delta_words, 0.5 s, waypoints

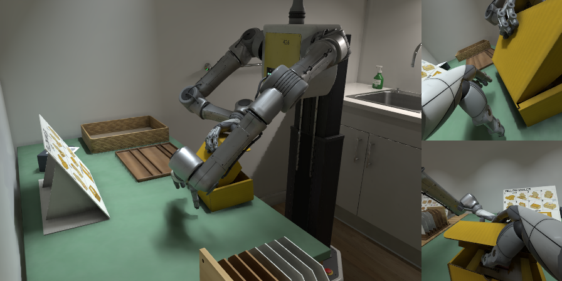R 55 434 1155, 4 68 -73, -89 -30 -33, 74, tips 12 10 134, 25 97 135, 7 102 135, -11 107 131. L -66 544 1042, 17 95 25, 41 16 -90, 104, tips 9 10 133, 25 -114 134, 7 -112 135, -12 -113 131. Base. Camera 1396, 0 33 95, 100 0 0

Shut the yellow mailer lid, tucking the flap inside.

R right 10 away 2 tipright 1 close 11t498497500i500496500m499495500r500499500 L down 1 near 1t500500500i500501500m500500500r501501500 B500499500
